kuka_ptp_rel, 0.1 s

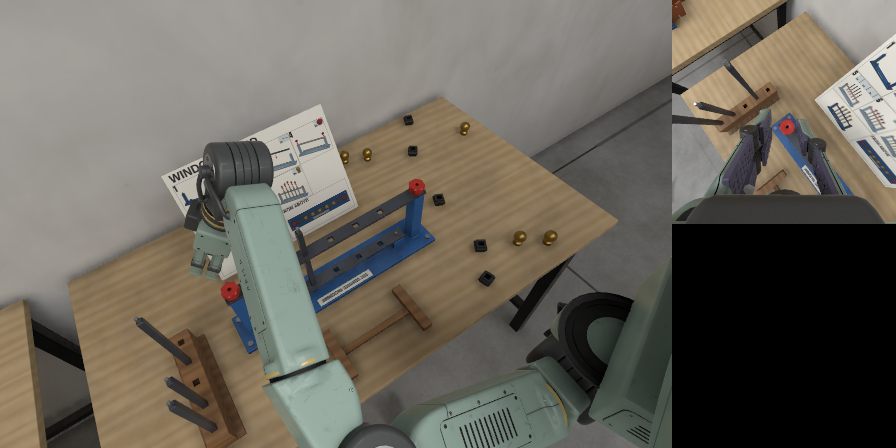R joints -67 109 67 93 95 97 121, 781 206 326, 41 26 -88, 54 -84 0, 32. Torso joints 596. Base. Camera 350 318 874, 43 -42 -80, -78 -62 -9

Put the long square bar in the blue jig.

PTP_REL {A1 2.20, A2 0.87, A3 2.40, A4 -6.02, A5 0.63, A6 1.59, A7 -2.90}
